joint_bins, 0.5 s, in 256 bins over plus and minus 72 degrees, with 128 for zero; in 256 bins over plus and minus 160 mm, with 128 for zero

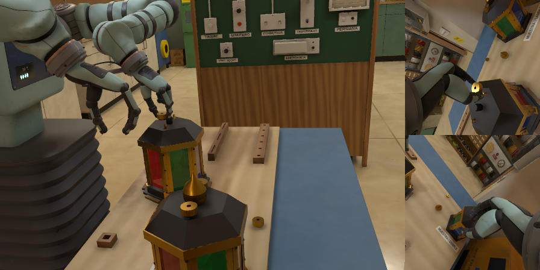R joints 116 100 -112 130 -121 57 -143, 432 -297 289, 0 0 -100, 99 16 0, 28, tips 13 19 104, 18 59 105, 3 59 105. L joints 95 28 -80 112 86 -107 116, 427 -44 228, 8 19 -98, -94 34 -1, 11, tips 13 -22 104, 13 -54 105, 5 -38 53. Torso joints 289. Base. Camera 720 -859 491, -23 91 -35, 97 21 -8

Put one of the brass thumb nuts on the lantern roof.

128 128 128 128 128 128 128 87 128 128 128 128 128 128 128 128 128 125 130 126 131 125 129 129 0 128 128 128 128 128 128 128 128 128 128 128 128 128
